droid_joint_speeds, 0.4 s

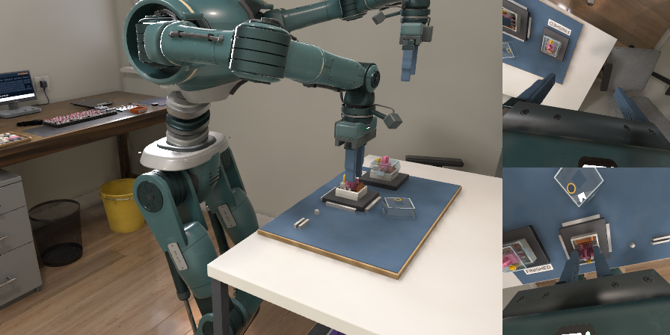R joints 90 29 -104 102 -93 77 84, 434 -91 76, 0 -1 -100, -19 -98 1, 26. L joints 105 38 -92 89 -78 97 -129, 500 186 260, 0 0 -100, 0 100 0, 110. Torso joints 443. Base. Camera 614 -1016 423, -39 85 -34, 91 41 -1

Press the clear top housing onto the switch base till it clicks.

[0.11, 0.03, 0.02, -0.03, 0.13, 0.04, -0.15, 0.40, -0.01, 0.00, 0.00, 0.00, -0.01, -0.01, 0.00, 0.00, 0.005, 0.000, 0.000, 0.000]
